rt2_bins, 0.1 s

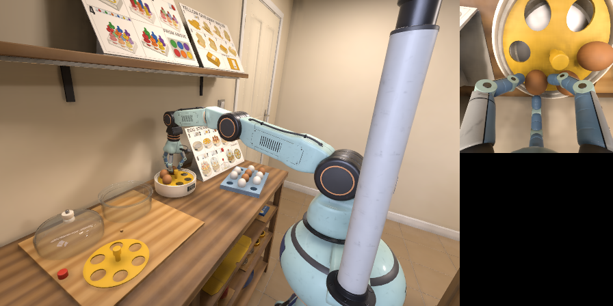R 717 -108 90, 6 -1 -100, 51 86 2, 43, tips 0 -30 146, 25 15 146, -25 15 146. Base. Camera 21 619 540, 43 -83 -34, -87 -49 8

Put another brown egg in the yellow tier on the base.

0 127 128 140 128 128 125 153 128 128 128 128 128 128 128 128 128 128 128 128
